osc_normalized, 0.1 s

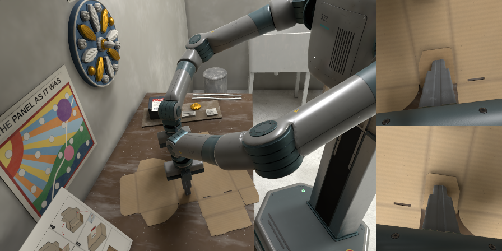R 637 -120 21, -1 9 -100, 100 0 -1, 0. L 638 25 21, -1 -9 -100, -100 1 1, 0. Base. Camera 709 668 820, -13 -78 -61, -97 24 -10

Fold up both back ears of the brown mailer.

[0.038, 0.001, 0.000, 0.000, 0.000, 0.000, 1.00, 0.040, -0.001, 0.003, 0.000, 0.000, 0.000, 1.00, 0.000, 0.000, 0.000]
